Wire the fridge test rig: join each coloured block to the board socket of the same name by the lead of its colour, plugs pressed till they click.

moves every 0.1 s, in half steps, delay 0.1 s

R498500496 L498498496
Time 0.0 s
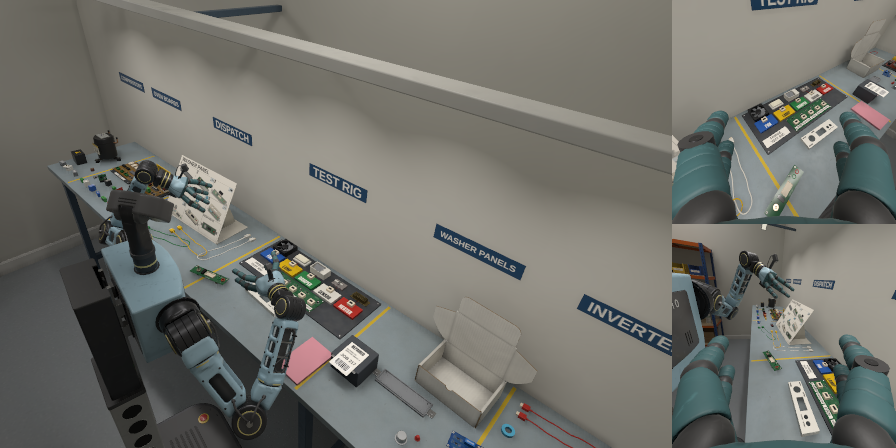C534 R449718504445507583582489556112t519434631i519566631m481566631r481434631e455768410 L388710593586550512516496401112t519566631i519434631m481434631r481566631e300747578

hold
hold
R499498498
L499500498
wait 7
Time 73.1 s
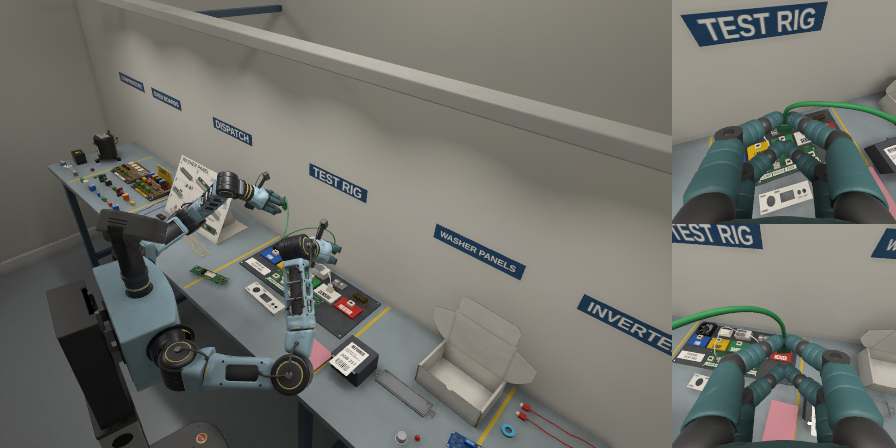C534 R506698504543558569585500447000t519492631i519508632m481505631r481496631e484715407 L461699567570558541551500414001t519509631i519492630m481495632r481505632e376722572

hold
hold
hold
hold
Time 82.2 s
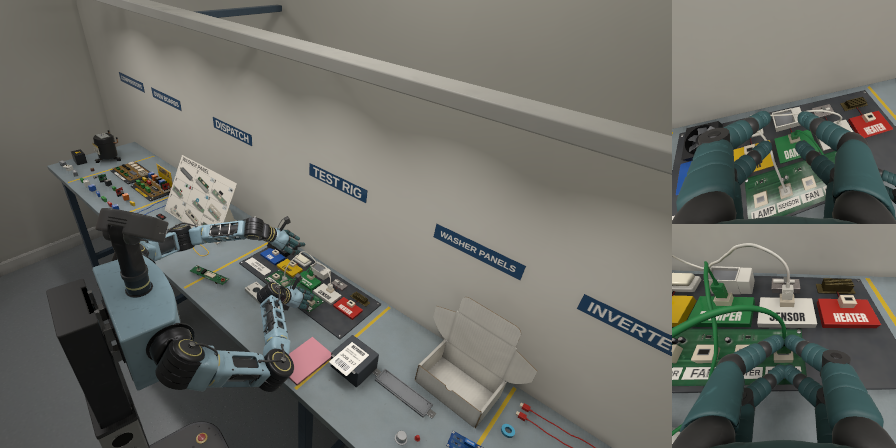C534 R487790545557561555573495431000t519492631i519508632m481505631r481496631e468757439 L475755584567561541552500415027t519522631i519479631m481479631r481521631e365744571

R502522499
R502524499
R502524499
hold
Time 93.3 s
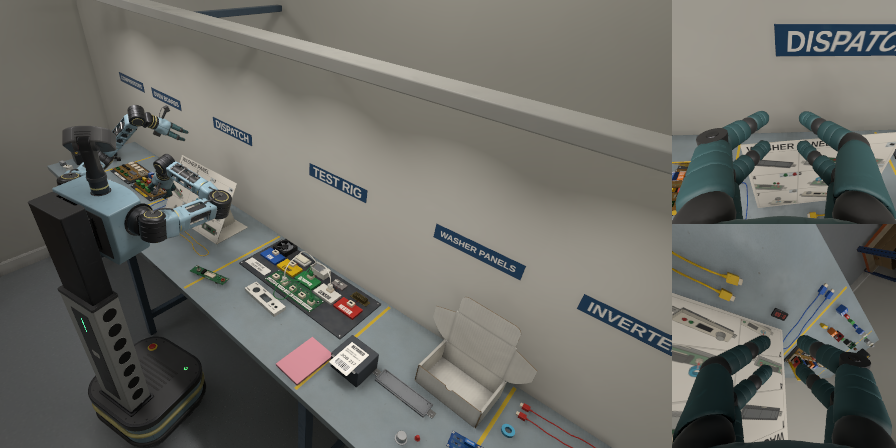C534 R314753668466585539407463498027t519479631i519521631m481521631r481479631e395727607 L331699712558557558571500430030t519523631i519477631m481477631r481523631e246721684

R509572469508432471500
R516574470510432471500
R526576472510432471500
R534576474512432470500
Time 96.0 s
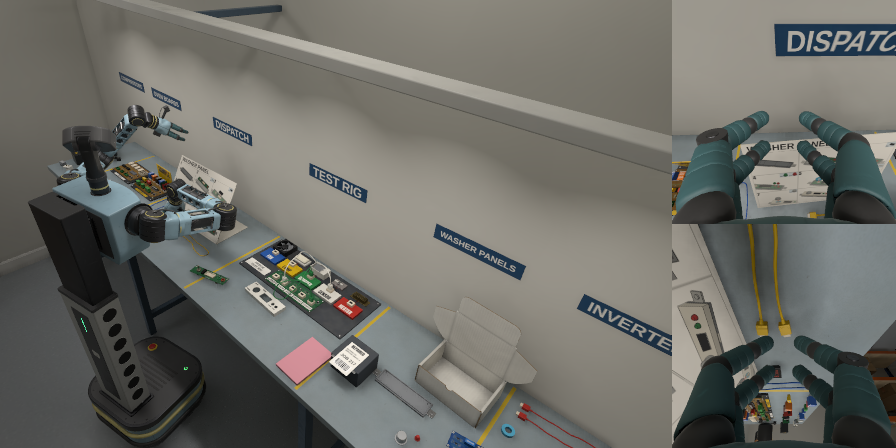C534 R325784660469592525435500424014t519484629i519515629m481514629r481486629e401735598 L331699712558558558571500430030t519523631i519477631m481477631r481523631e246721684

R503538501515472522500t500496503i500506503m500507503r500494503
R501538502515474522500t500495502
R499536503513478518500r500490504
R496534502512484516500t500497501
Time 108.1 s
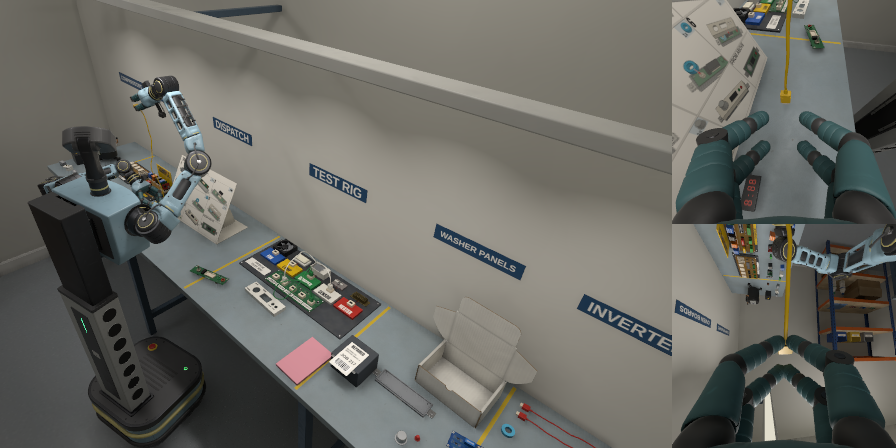C534 R311648665427550547446500416000t519494631i519510632m481504631r481495631e381681603 L302771671566562458446500416030t519523631i519477631m481477631r481523631e201747655

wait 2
L514506488500504500500
L529516481498506501500
L548528470496512502500
R503498496 L558536465495514503500
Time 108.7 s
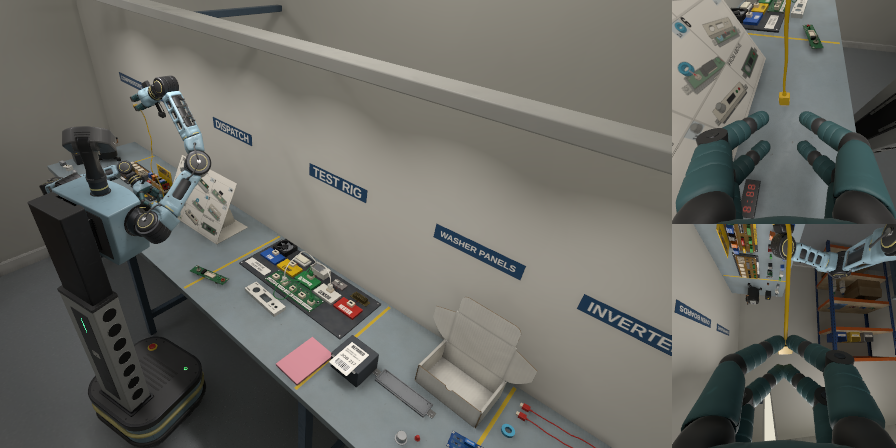C534 R311648665427550547446500416000t519494631i519510632m481504631r481495631e381681603 L304772670566561456445499417030t519523631i519477631m481477631r481523631e202749655

L557534466495514503500
L547528473496510502500
L529516481498506501500
L514508488
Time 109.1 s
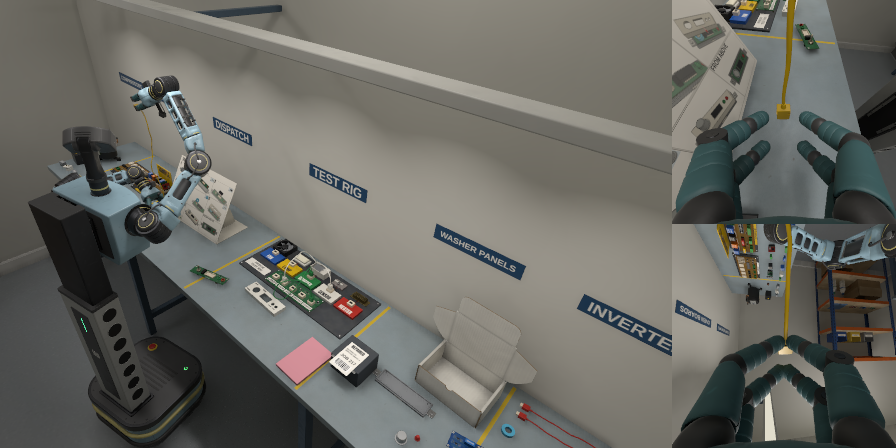C534 R312648665427550547446500416000t519494631i519510632m481504631r481495631e381681603 L312777665562561450439496421030t519523631i519477631m481477631r481523631e210756658

hold
hold
hold
hold
L509506491502498499500t500497499i500505499m500504499r500496499
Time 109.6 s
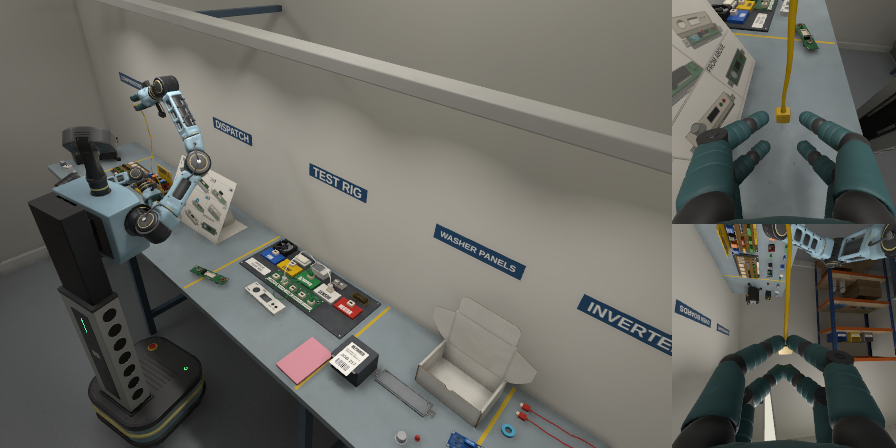C534 R311648665427550547446500416000t519494631i519510632m481504631r481495631e381681603 L313778664561561449439496421030t519523631i519477631m481477631r481523631e212758658

L515512486504496498500t500489497i500517495m500516495r500483495
L520516481504494500500t500496499i500507498m500506499r500494498
L518514482504494500500t500488496i500519493m500518494r500481493
L513510485t500503502i500494503m500495503r500506503
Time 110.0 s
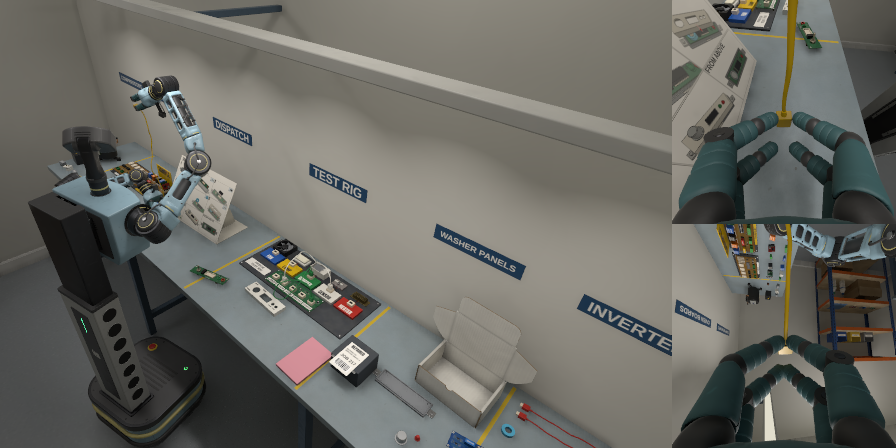C534 R312648665427550547446500416000t519494631i519510632m481504631r481495631e381681603 L315780663562561451440497420013t519516629i519487629m481486629r481513629e212758658

Li500493503r500507503
Li500489504
Lt500497501i500502502m500502502r500499502
Li500504500m500504500
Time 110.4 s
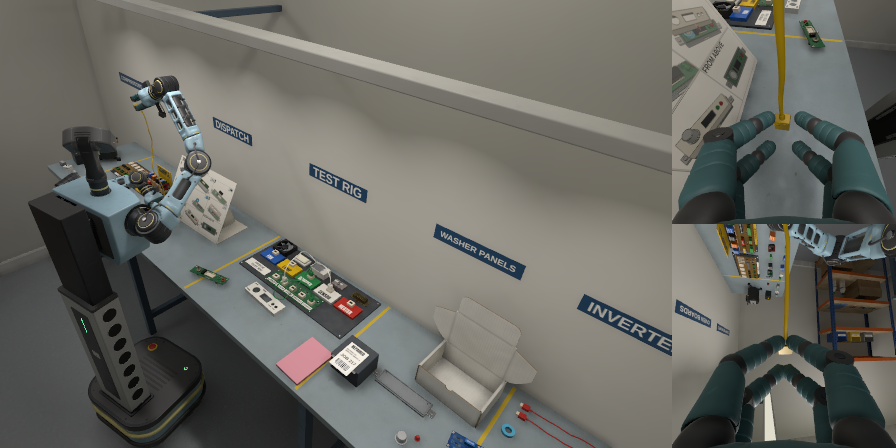C534 R312648665427550547446500416000t519494631i519510632m481504631r481495631e381681603 L316781662563562453441498419020t519519631i519482631m481482631r481518631e212759658

Lt500495500i500505500m500506500r500495500
Lt500499500i500501500m500506500r500494500
Lm500506500r500494500
Lm500506500
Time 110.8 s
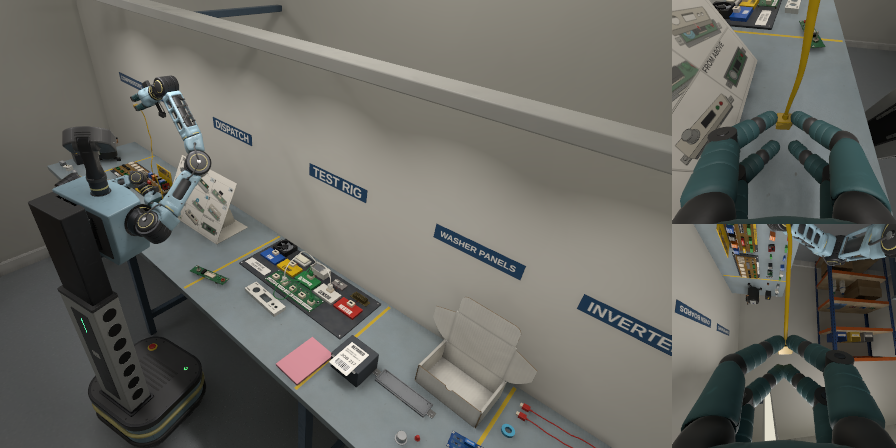C534 R312648665427550547446500416000t519494631i519510632m481504631r481495631e381681603 L316781662563562453441498419012t519514631i519486632m481489631r481512631e212759657

Lm500506500r500494500
Lt500495498i500508497m500507497r500493497
Lt500485494i500523490m500520489r500480489
Lt500495500i500505500m500502500r500497500
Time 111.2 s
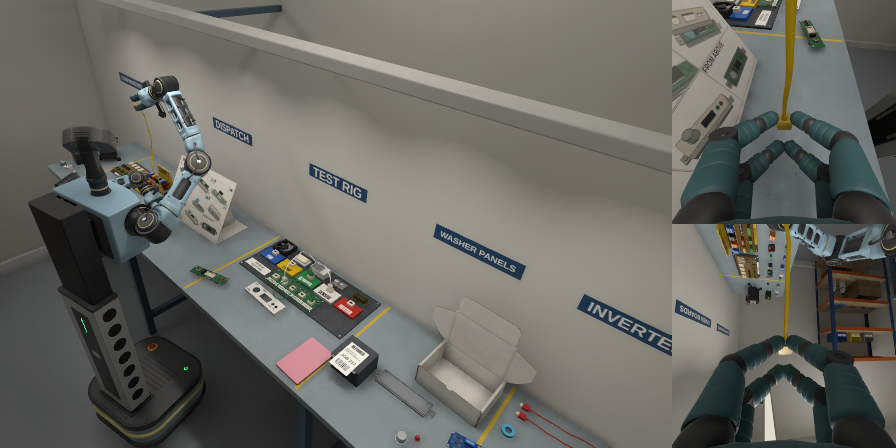C534 R312648665427550547446500416000t519494631i519510632m481504631r481495631e381681603 L316781662563562453441498419007t519512630i519489631m481494631r481507631e212759657

Lt500501502i500498502
Lt500493497i500511495m500515493r500485493
Lt500487494i500520490m500524487r500476487
Lt500486493i500521489m500525486r500476486
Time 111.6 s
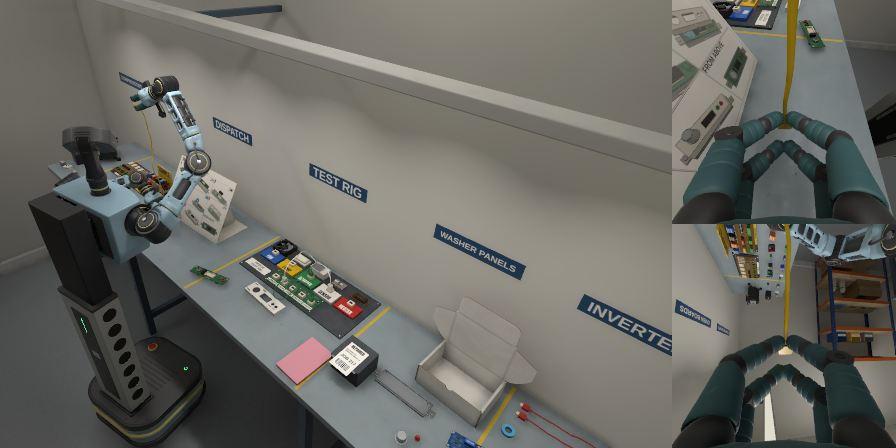C534 R312648665427550547446500416000t519494631i519510632m481504631r481495631e381681603 L316781662563562453441498419001t519509630i519492630m481494632r481506632e212759657

Li500522488m500525485r500475485
Lt500485492i500524486m500526484r500474484
Lt500484492i500525485m500527483r500473483
Lt500483491i500526484m500528482r500472482
hold
Lt500482490i500528482m500530480r500470480
hold
R503500496 L499498498t500480489i500530480m500531478r500468478
R512506497495504509500 L498488505499496498500m500532477r500467477
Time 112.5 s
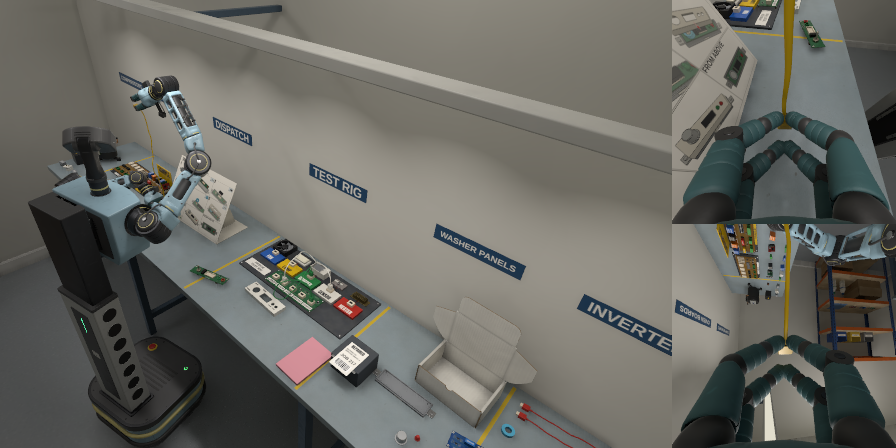C534 R312648665427550547446500416000t519494631i519510632m481504631r481495631e381681603 L316781662563562453441498419001t519509630i519492631m481496631r481505631e212759657

R521512497491512518500 L494476514497490499500t500479488i500532478m500533476r500467476
R537520498483520533500 L491460527495482498500i500533477m500534474r500466474
R551528500476528543500 L486446536492476497500t500478487i500533476m500535473r500465473
R557534499472532552500e582566476 L484436541492474497500t500477486i500534475m500536472r500464472
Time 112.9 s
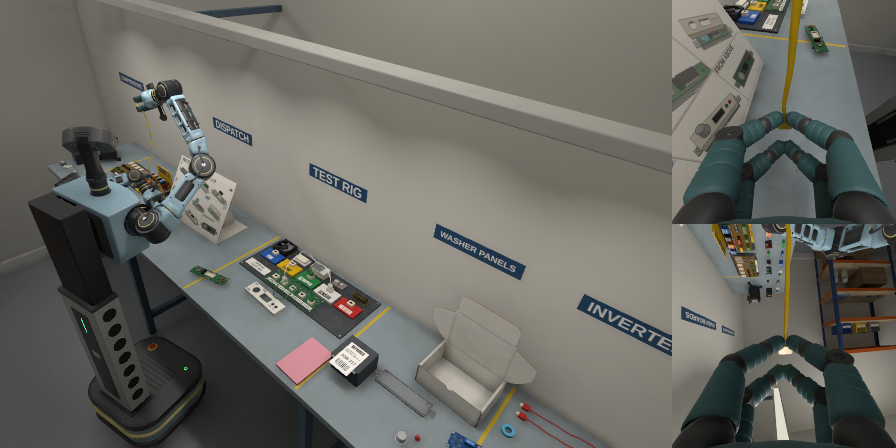C534 R315650665425545549441490420000t519494631i519510632m481504631r481495631e385684602 L315777665566560455446497416001t519509630i519492631m481496631r481505631e211758658

R562536499469534555500 L484430544490472498500
R562538499467534556500 L484428544490470498500
R562538499467534556500 L485428543488470499500
R560538500467534556500 L485426543489470501500
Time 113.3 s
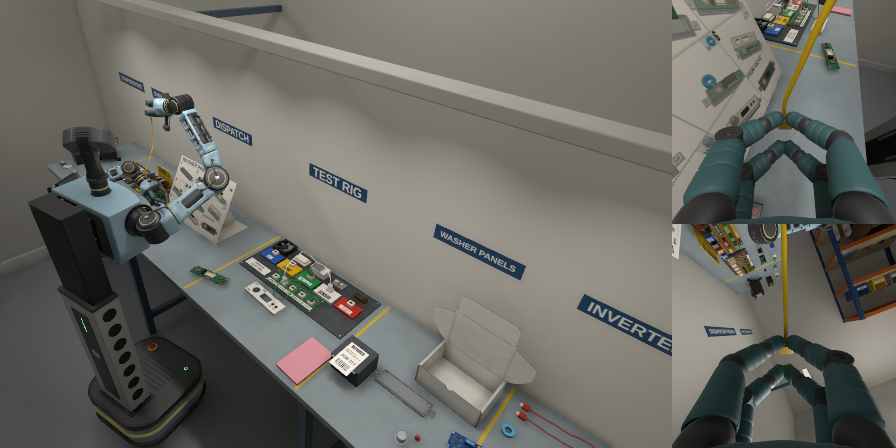C534 R324655666424531557435461435000t519494631i519510632m481504631r481495631e398695598 L313767672573558463459493409001t519509630i519492631m481496631r481505631e207753658

R560538500467536556500 L487426542489470501500
R560538500467534556500 L489424541490470503500
R560536500469534555500e549542440 L491424540490470503500
R560536500469534555500e544534436 L490422538490470503500
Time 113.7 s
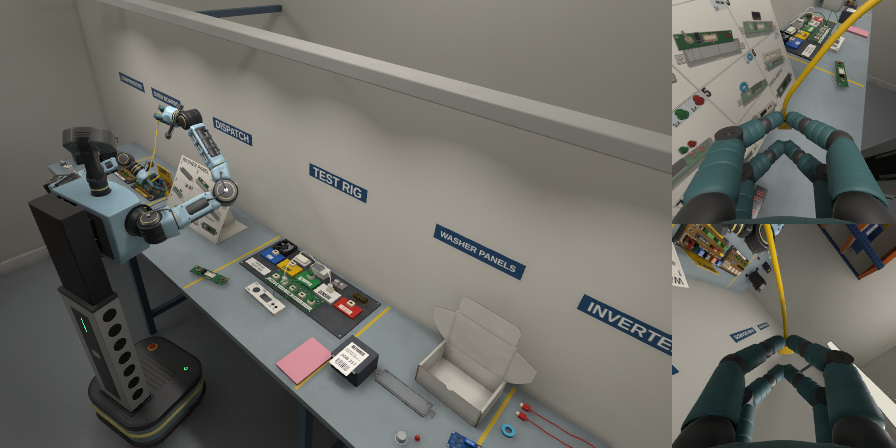C534 R333661667428520567441433456000t519494631i519510632m481504631r481495631e407704591 L311756679577557471474487404001t519509630i519492631m481496631r481505631e205748659

R560536500469536555500 L492422537489470505500
R560536500467536556500 L492422537490470507500
R557536499467536556500 L495420536490470507500
R558536500467536556500 L497420535491468509500
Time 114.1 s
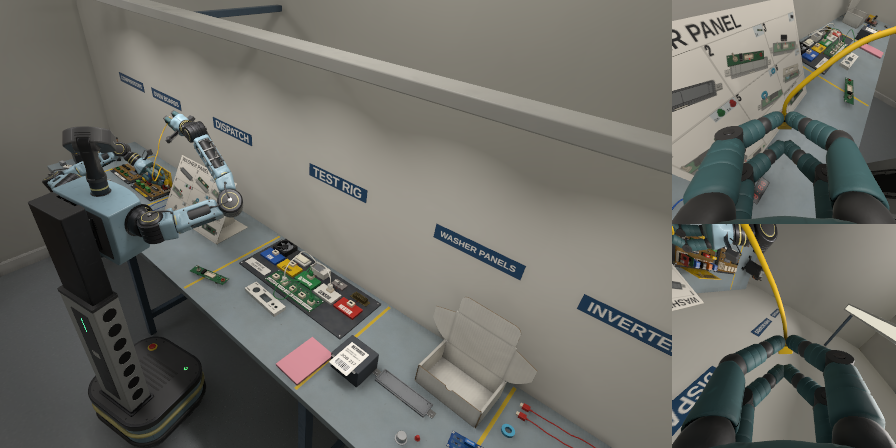C534 R342666668437511577457412479000t519494631i519510632m481504631r481495631e413708581 L310744685579558481490482402001t519509630i519492631m481496631r481505631e204743661

R558534500468536558500 L499418534492468511500
R558534500470536557500 L501418533495468512500
R558534500470536557500 L504418531495466512500
R558534500467536556500 L509418531495466513500
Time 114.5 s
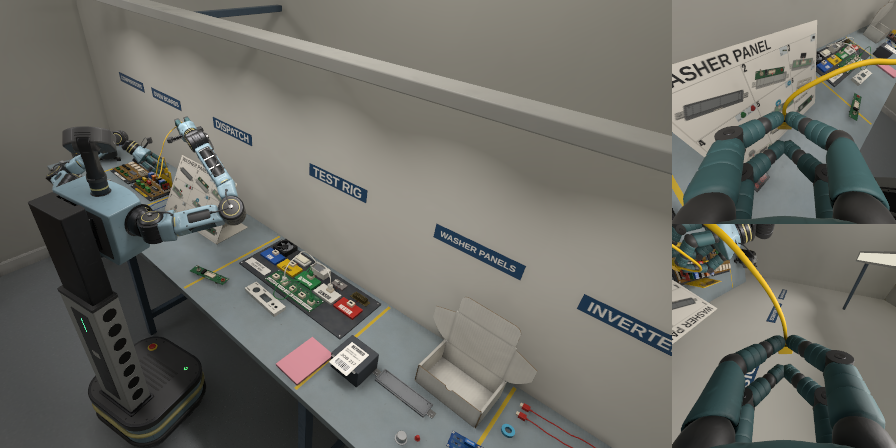C534 R351671668450508586484401500000t519494631i519510632m481504631r481495631e417711572 L310732691578562491507477403001t519509630i519492631m481496631r481505631e207738666

R558534500467536556500 L512418530498464514500
R558532500468536558500 L516418528501464515500
R558534500468536558500 L519420526503462514500
R558534500468538558500e504498476 L523422524504462513500
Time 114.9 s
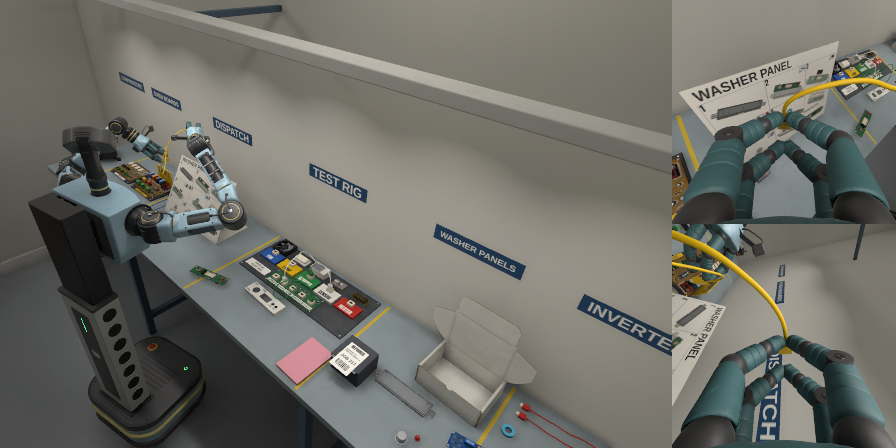C534 R361677669464510593515402516000t519494631i519510632m481504631r481495631e418712566 L312720696574568504526477406001t519509630i519492631m481496631r481505631e215734673

R559532502469538555500 L528428524507460514500
R559532502469538555500 L529436524509460513500
R559532502469536555500 L531442523512460512500
R559532502468536558500 L534448519515460508500
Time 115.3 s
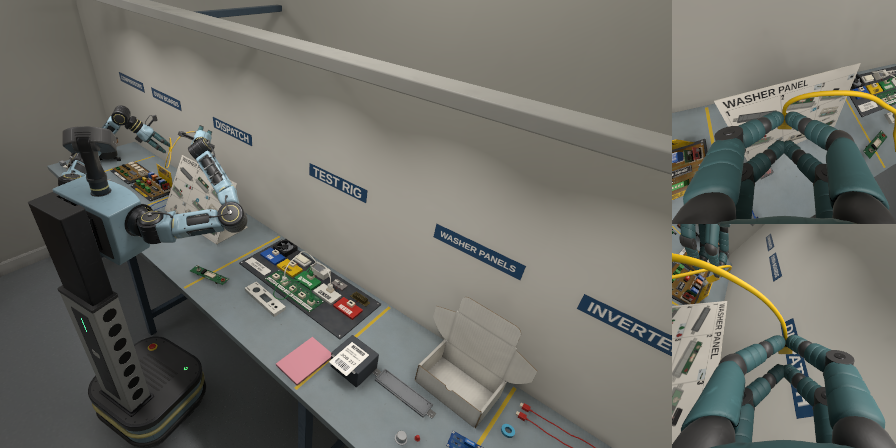C534 R370682670479517596546415526000t519494631i519510632m481504631r481495631e419712563 L316710701566573520546483413001t519509630i519492631m481496631r481505631e226726679

R557532503468538558500 L534454519517462507500
R557532503467538556500 L536460518518462505500
R557532503469538555500 L536466518519462502500
R557532503469536555500 L536472518520462499500
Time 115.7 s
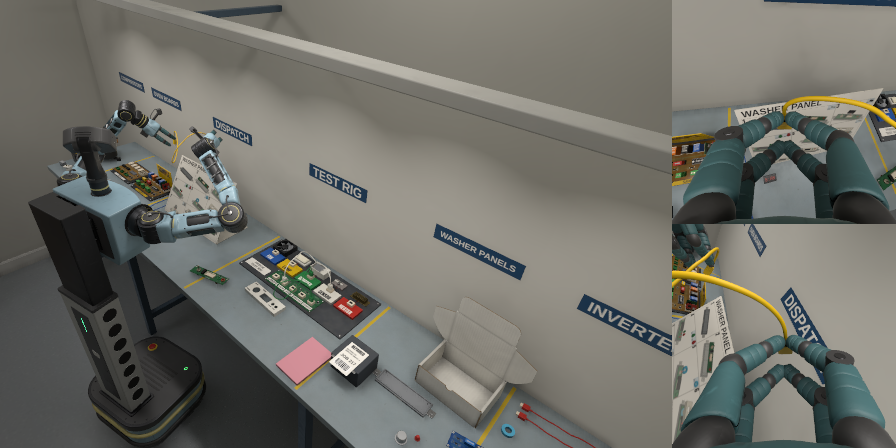C534 R379688671490529595574438526000t519494631i519510632m481504631r481495631e419712563 L321703705557573539563491423001t519509630i519492631m481496631r481505631e236719683

R559532502469536555500 L536478518521462498500
R557532503467536556500 L536482518522462496500
R557530503467536556500 L536486518522464494500
R555530504468536553500 L533488517521466492500
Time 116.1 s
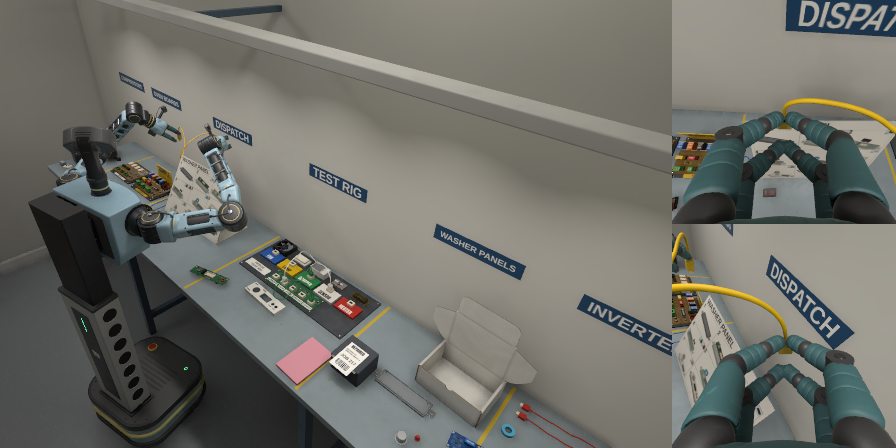C534 R389693671497542591592467519000t519494631i519510632m481504631r481495631e419712564 L326700708548567557578498437001t519509630i519492631m481496631r481505631e243715683

R551528504473534549500 L530492516519468493500
R541522502477528540500e497494512 L522494514516474492500
R530516501484520530500e497492508 L516496510513480494500
R517508498489512519500 L510498506
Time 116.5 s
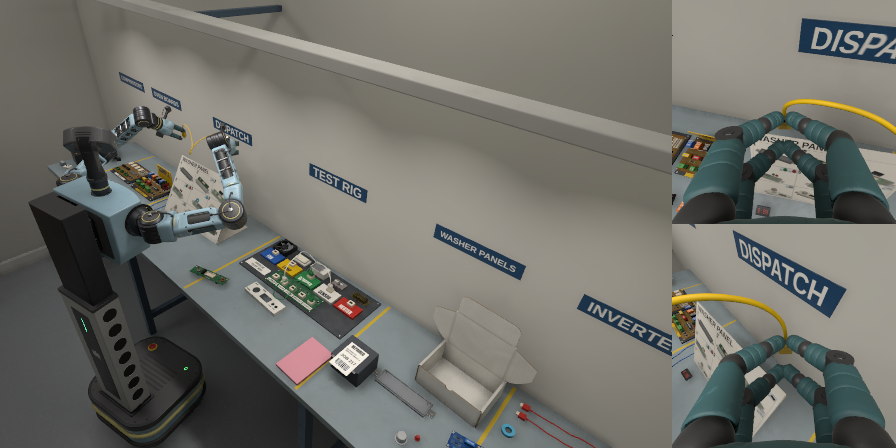C534 R397698672499555584600493505000t519494631i519510632m481504631r481495631e418711567 L331699712539560570587501450001t519509630i519492631m481496631r481505631e249713684

hold
R502500499497504504500 L500498500
R499500498
hold
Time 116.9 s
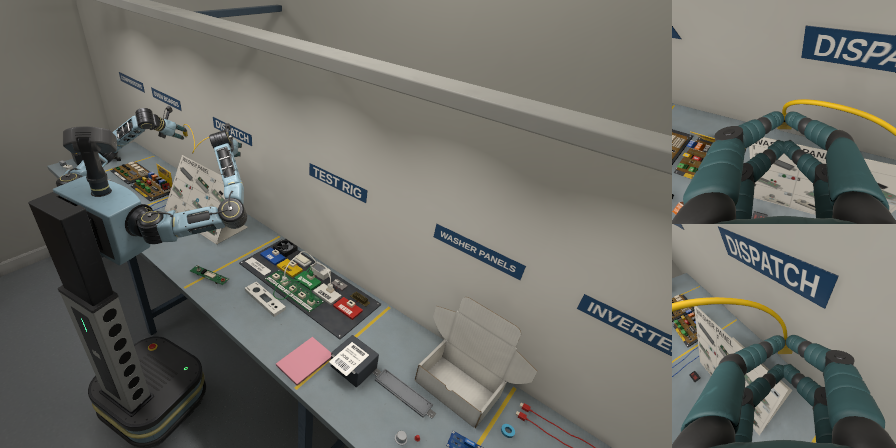C534 R398699672499558582600500501000t519494631i519510632m481504631r481495631e418710567 L332698712538558573589501454001t519509630i519492631m481496631r481505631e251713684

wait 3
R497498499
R496498500 L495500498
hold
R496498500
hold
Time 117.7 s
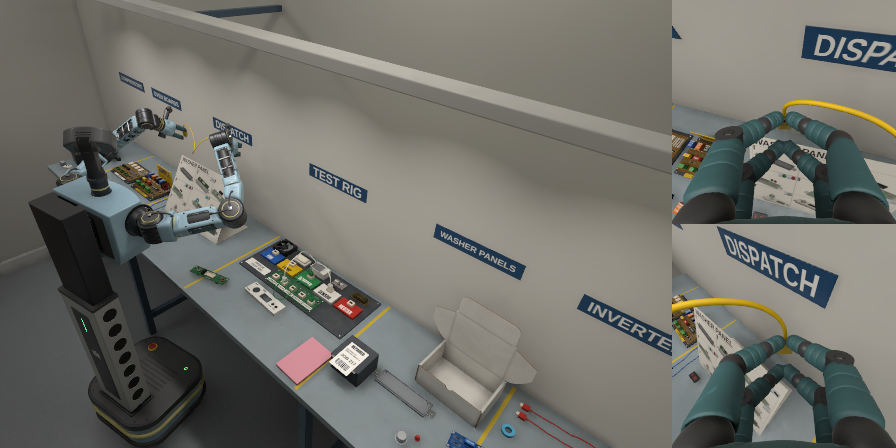C534 R398699672499558582600500501000t519494631i519510632m481504631r481495631e418710567 L332699712538558572588501453001t519509630i519492631m481496631r481505631e251713684

hold
hold
B499497497
B497490489
B493480477
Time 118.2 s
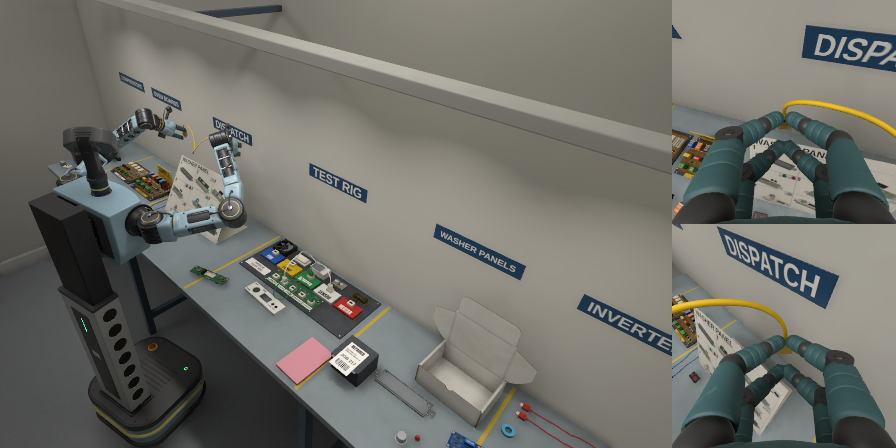C534 R398699672500558582600499501000t519494631i519510632m481504631r481495631e418710567 L332699712538558572588501453001t519509630i519492631m481496631r481505631e251713683

B488470464
B483460452
B480452442
B477445435
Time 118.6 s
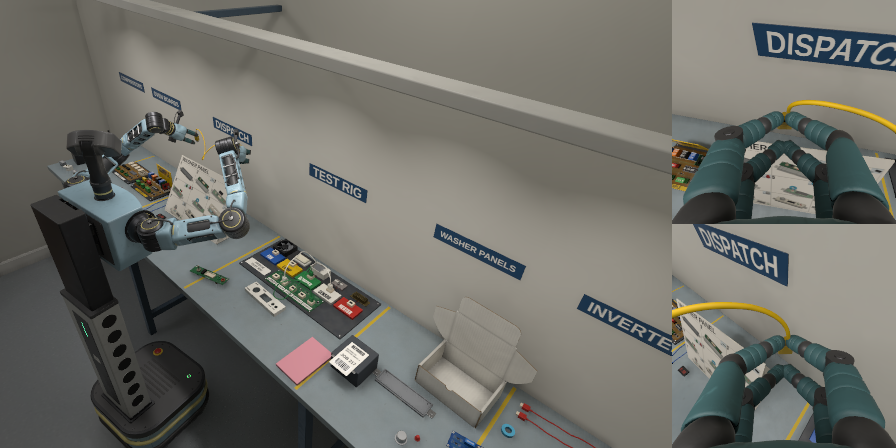C534 R414699653508558581600499491000t519494631i519510632m481504631r481495631e424710545 L352699699545558568584500445001t519509630i519492631m481496631r481505631e270713677

B475441429
L497498499 B473438425
B473438424
B473438425
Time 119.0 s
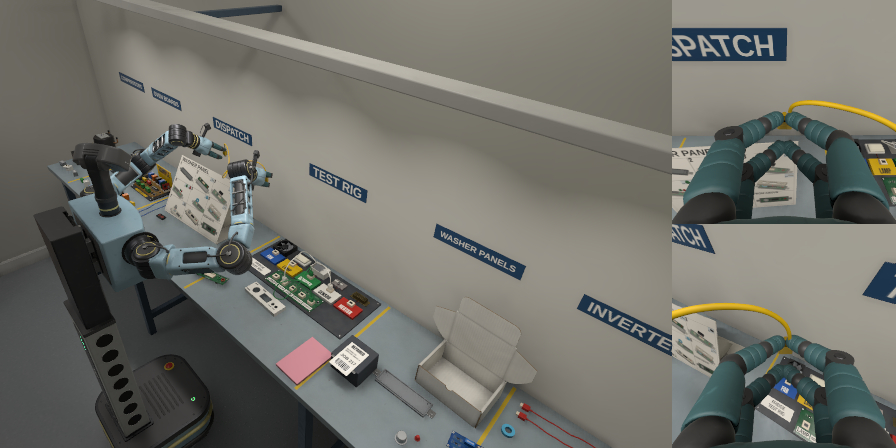C534 R443699605523558578596500472000t519494631i519510632m481504631r481495631e431710498 L391699662557558558571501430001t519509630i519492631m481496631r481505631e305713658

B474441428
B476445433
B480451441
B484458450
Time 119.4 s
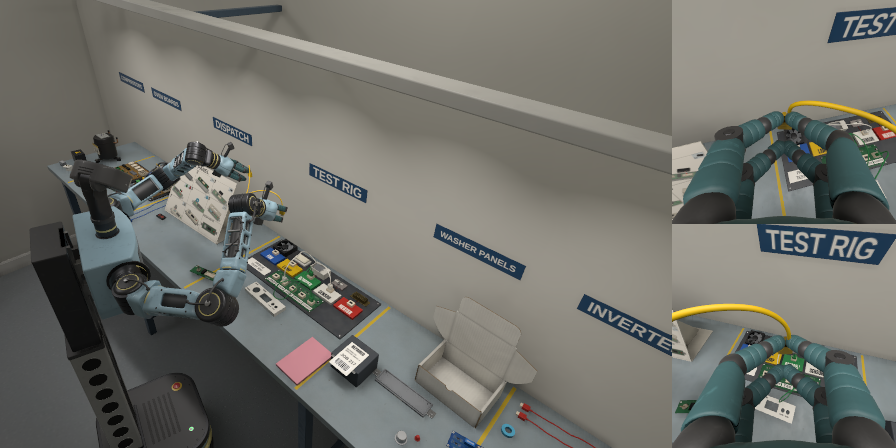C534 R462699549539557572588500453000t519494631i519510632m481504631r481495631e428710448 L423698616568558545555501416001t519509630i519492631m481496631r481505631e338713631

B487467461
B491478473
B495489486
hold
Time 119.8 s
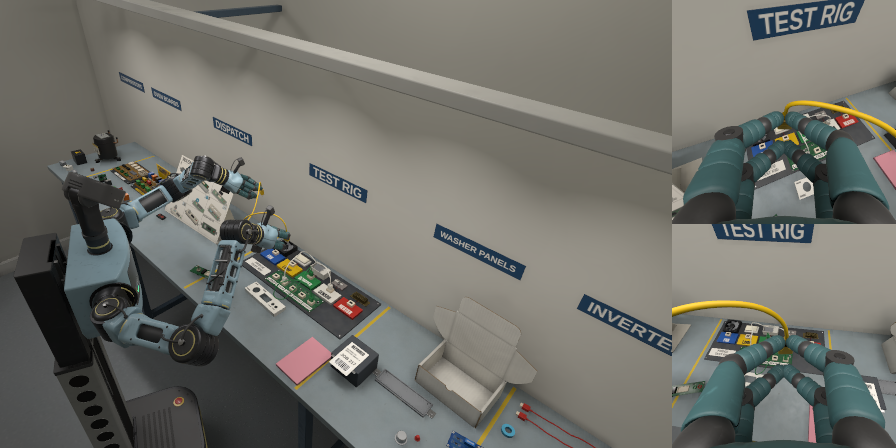C534 R468699516547557567582500442000t519494631i519510632m481504631r481495631e422710421 L437698587573558537545501411001t519509630i519492631m481496631r481505631e354713612

hold
hold
hold
hold
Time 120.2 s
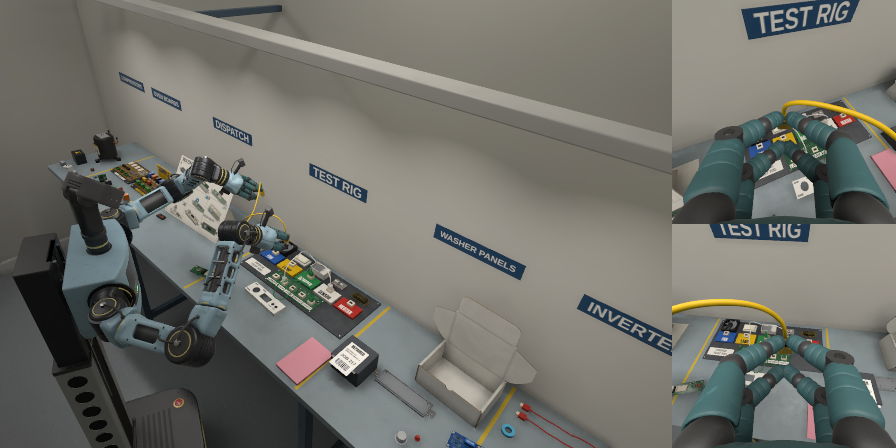C534 R467699516548558566581499442000t519494631i519510632m481504631r481495631e421710419 L437699588573558536544500410001t519509630i519492631m481496631r481505631e355713611

hold
hold
hold
hold
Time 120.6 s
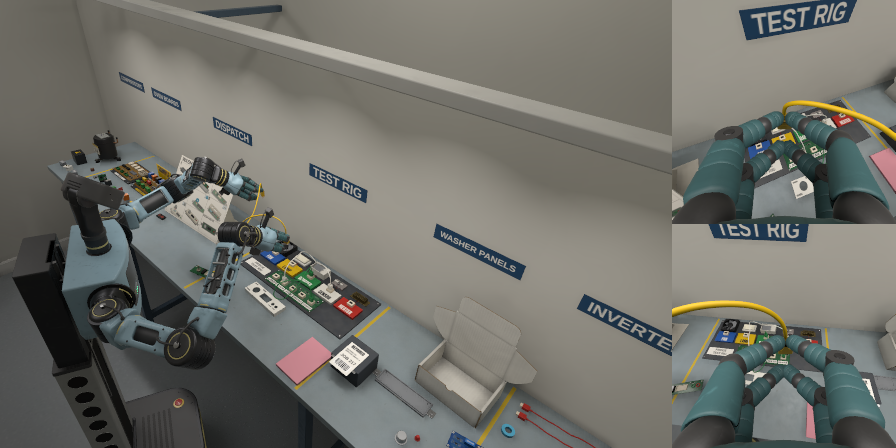C534 R467698515548558566581500442000t519494631i519510632m481504631r481495631e421710419 L437698586573558536544501410001t519509630i519492631m481496631r481505631e355713611

hold
hold
R497502499 L499502498
R500516509 L511516504496498502500
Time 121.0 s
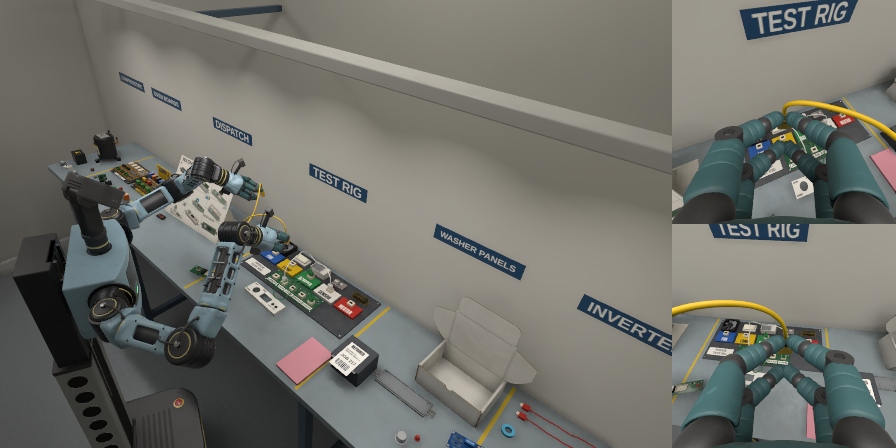C534 R467699515548558566581500442000t519494631i519510632m481504631r481495631e421710419 L437699587573558536544501410001t519509630i519492631m481496631r481505631e355713611

R503534519498502501500 L525536510493494504500
R508562534 L545566514490490503500
R511584546497504504500 L558592514488486503500
R513600554497504504500 L562612514487482502500
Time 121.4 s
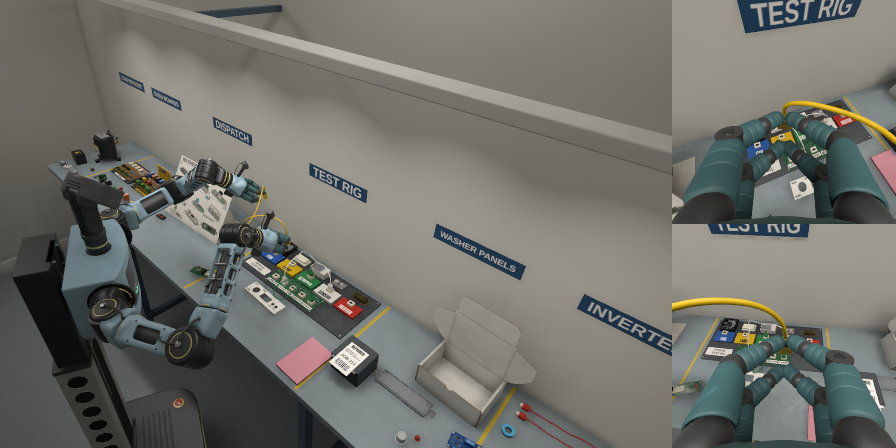C534 R468703517548558566581499441000t519494631i519510632m481504631r481495631e422711419 L440703588572560536546499411001t519509630i519492631m481496631r481505631e356715610

R514606556497506504500 L561624510489478501500e519552484
R512608556496506502500 L556630506492478497500e520552481
R512608556496506502500 L550632502494476496500e517554480
R512608556495504503500 L544636499495476494500e516556479
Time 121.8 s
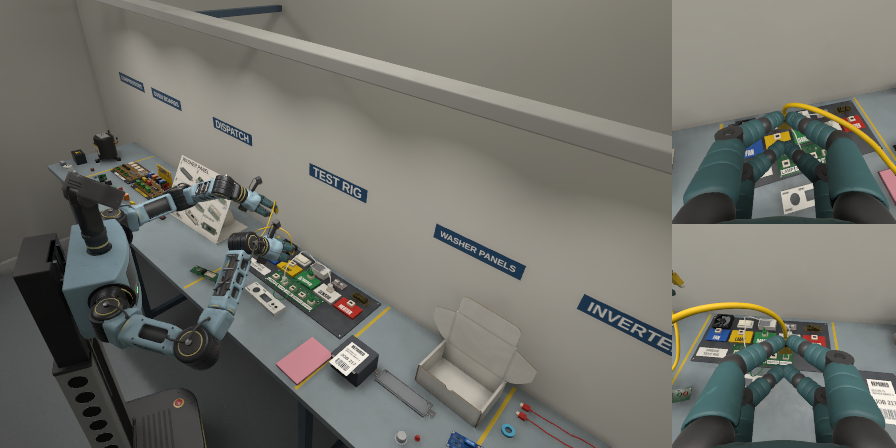C534 R471718526549560563579500439000t519494631i519510632m481504631r481495631e424716423 L450721590567563540555494417001t519509630i519492631m481496631r481505631e359722608

R515608557495504503500 L541638498496476493500e519566471
R515608557495504504500 L537640498498476492500e518588460
R513608558497506504500 L534640497499478494500e517608445
R512608556497506504500 L529640499502478495500e511616437
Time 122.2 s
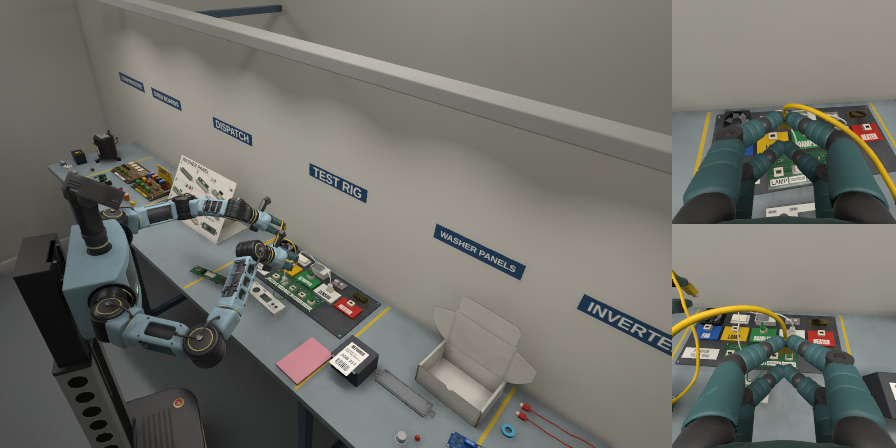C534 R473735534549563561578500437000t519494631i519510632m481504631r481495631e426722430 L457741590563562547565491424001t519509630i519492631m481496631r481505631e362732604

R512608556496506502500 L526642503503480496500e507616428
R514608556496504502500 L521642512504482500500e501608424
R514608556496504502500 L519638522506484504500e497596421
R513604554496504502500 L516630537507490510500e497570435
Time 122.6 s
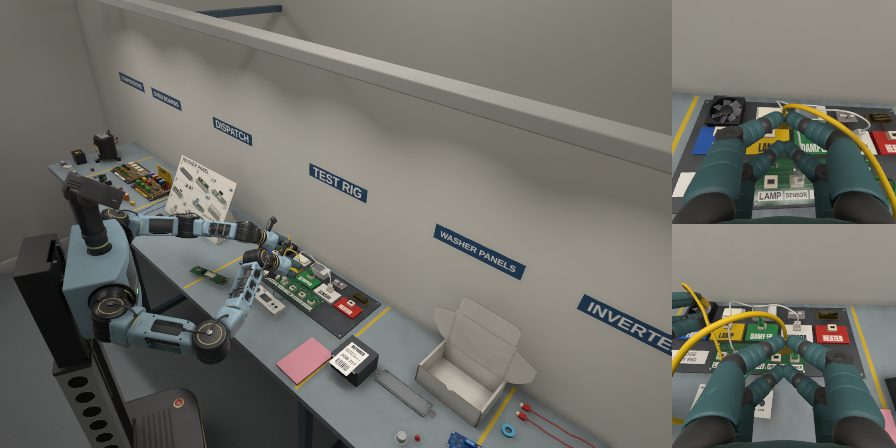C534 R476752543549565558576500435000t519494631i519510632m481504631r481495631e427727438 L462762590559560553572490432001t519509630i519492631m481496631r481505631e364749594

R511596550496506502500 L512616548506496517500e500540455
R509578542 L509586551506502522500
R507560532498504501500 L505556547504506522500
L501530535
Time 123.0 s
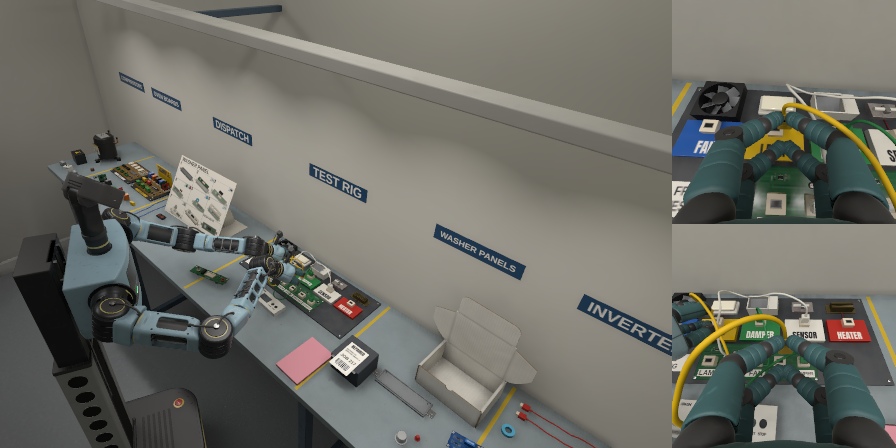C534 R478767551550567556574500433000t519494631i519510632m481504631r481495631e427733447 L465781597552563558576497435001t519509630i519492631m481496631r481505631e363757586

R500518509 L500512518502504508500
R498506501
L498498501
hold
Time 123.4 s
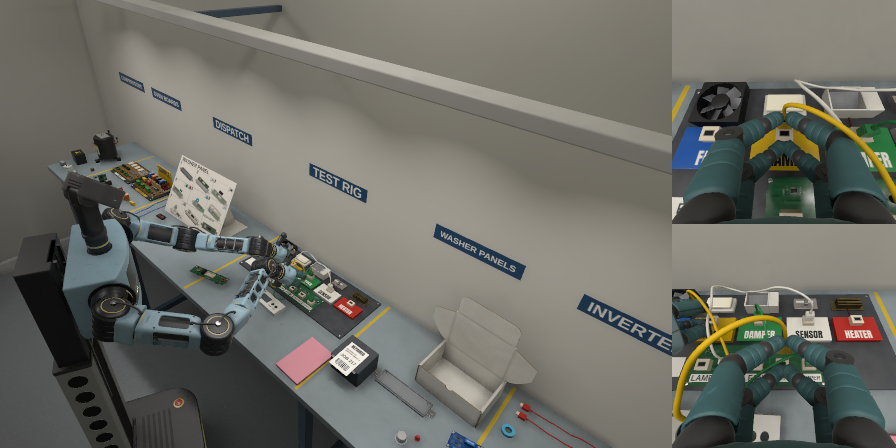C534 R479772553550567555574500433000t519494631i519510632m481504631r481495631e427735450 L466785601549565557574503433001t519509630i519492631m481496631r481505631e364756586

hold
hold
hold
hold
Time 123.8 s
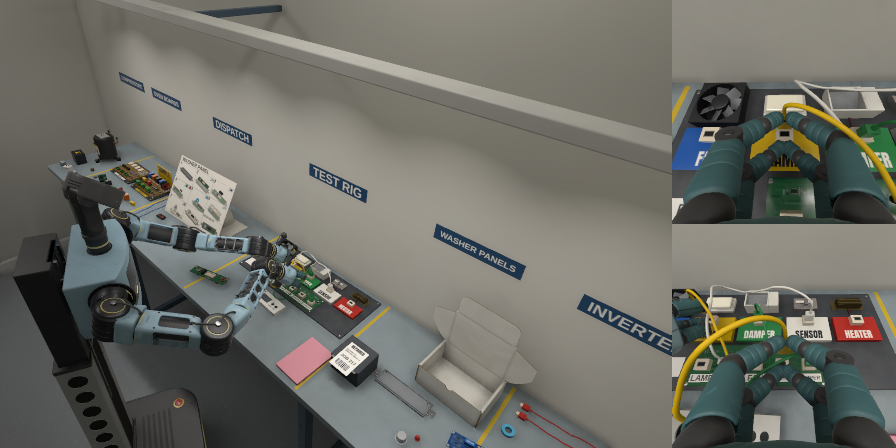C534 R479772553550567555574500433000t519494631i519510632m481504631r481495631e427735450 L466785601550565557574503433001t519509630i519492631m481496631r481505631e364756586

hold
L495502498
L492506497499502498500
L492510497
L492512497
L492514497
